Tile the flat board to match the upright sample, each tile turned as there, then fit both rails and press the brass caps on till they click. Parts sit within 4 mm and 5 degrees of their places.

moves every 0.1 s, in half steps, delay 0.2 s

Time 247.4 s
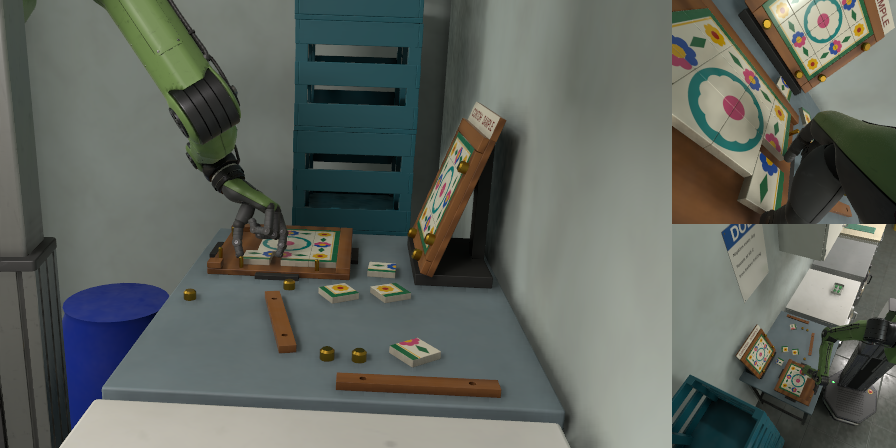C516 R467606557503591459598489482042t515508624i514585625m506544574r490540566e450534514

R515498503
R509498501498496499500
hold
hold
R491496499500502500500
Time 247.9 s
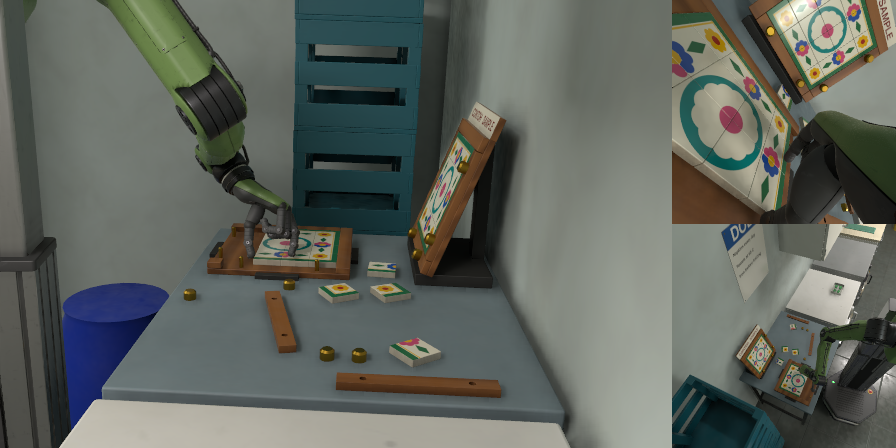C516 R472605557505589456598488487042t515507624i514585625m506544574r490540566e452533515

R484490499
R483482501500500500500
R492478502498498499500
R499480502496496499500
R501486503494496501500
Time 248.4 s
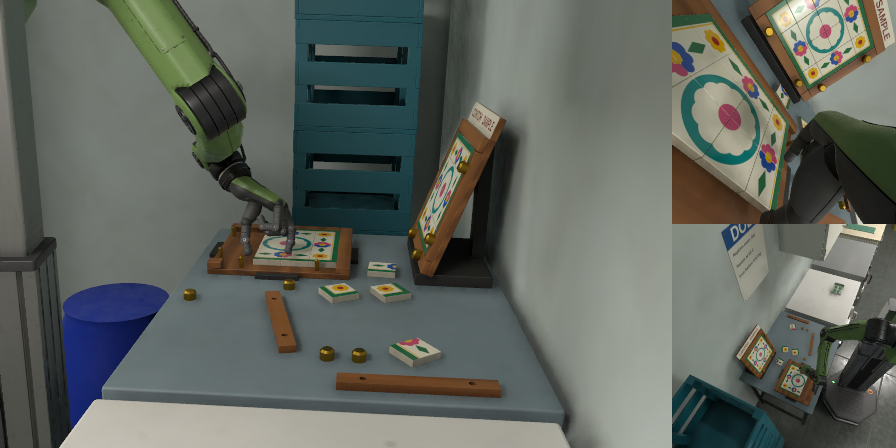C516 R470604557505589456598488487041t515508624i514585625m506544574r490540566e452533514

R502492501
hold
R500498500500500500500
hold
B500500499
B500500493
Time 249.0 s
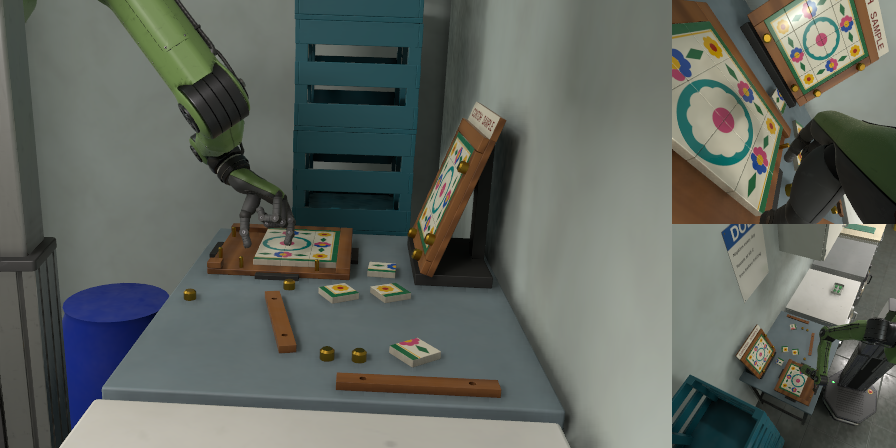C516 R470600557506588453599487490041t515508624i514585625m506544574r490540566e453532515

B500500481
R501500498 B500500466
B500500452
B500500440
R499500497 B500500431
